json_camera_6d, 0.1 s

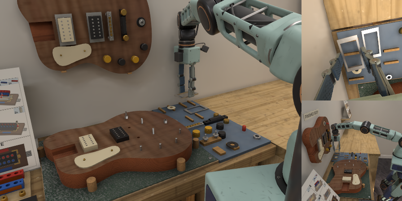R 150 -43 1016, 5 93 36, 53 28 -80, 48. Base. Camera 412, -5 -93 -36
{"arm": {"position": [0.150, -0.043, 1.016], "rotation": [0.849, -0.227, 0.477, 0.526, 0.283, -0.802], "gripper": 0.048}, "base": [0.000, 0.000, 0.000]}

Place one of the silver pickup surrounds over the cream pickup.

{"arm": {"position": [0.137, -0.056, 0.997], "rotation": [0.784, -0.257, 0.565, 0.619, 0.255, -0.743], "gripper": 0.041}, "base": [0.000, 0.000, 0.000]}
